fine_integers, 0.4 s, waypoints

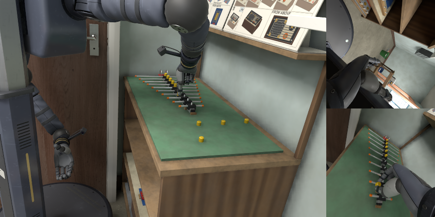R 369 -363 884, -1 0 -100, 81 59 -1, 3, tips 15 34 124, 16 60 125, 6 45 63, -10 42 56, -22 41 51. L 0 -103 621, -67 -57 48, 5 61 79, 96, tips 15 12 123, 21 -106 124, 4 -106 125, -13 -107 122, -28 -104 102. Base. Camera -488 -865 1217, 77 51 -38, 58 -81 9
36867,-36307,88424,-14220,-27917,25,343,1527,3387,12441,1597,5963,12509,644,4498,6304,-978,4150,5647,-2196,4127,5098,-30,-10345,62099,8517,-6594,-3750,9600,1502,1197,12309,2110,-10566,12423,396,-10620,12530,-1256,-10691,12154,-2815,-10438,10222,0,0,0

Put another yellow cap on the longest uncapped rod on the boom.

44833,-31182,88434,-16499,-26685,24,0,1621,4476,12059,1769,4918,12152,641,4521,6295,-978,4350,5547,-2135,4063,5134,-30,-10325,62096,8513,-6595,-3752,9600,1500,1197,12309,2112,-10565,12424,396,-10618,12530,-1257,-10691,12154,-2815,-10437,10222,6,0,7
